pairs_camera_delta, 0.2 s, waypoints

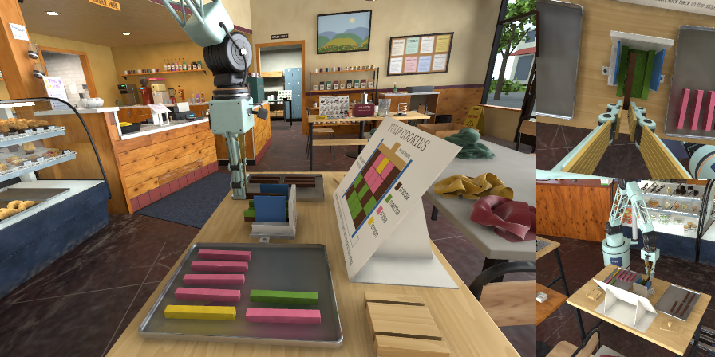R -77 30 721, 5 94 34, -15 34 -93, 12. Base. Camera 367, -5 -94 -33

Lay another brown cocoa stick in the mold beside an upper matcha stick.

position x=+1 y=+14 z=+5 rotation rx=-0.3 ry=-0.8 rz=-0.8 grip=-2 | base forward=+0 left=+0 turn_left=+0.0
